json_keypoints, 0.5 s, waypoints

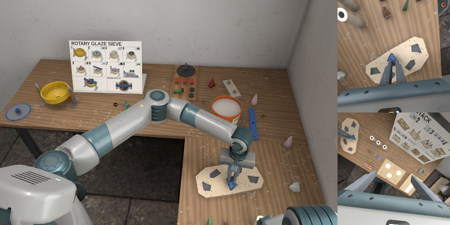R 483 -246 398, 0 0 -100, -8 -100 0, 128. L 680 140 72, 0 0 -100, -80 60 0, 12. Base. Camera 230 -306 1096, 26 64 -72, 91 -41 -3
{"right": {"points": [483.7, -245.2, 518.4, 489.7, -171.9, 398.2, 477.2, -319.3, 398.7]}, "left": {"points": [679.8, 140.3, 191.6, 667.3, 149.5, 71.5, 693.0, 130.4, 71.6]}, "base": [0.0, 0.0, 0.000]}

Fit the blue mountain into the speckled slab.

{"right": {"points": [484.1, -244.3, 518.4, 490.1, -171.0, 398.1, 477.6, -318.5, 398.8]}, "left": {"points": [680.4, 139.4, 191.1, 660.2, 154.9, 71.1, 700.3, 125.0, 71.0]}}
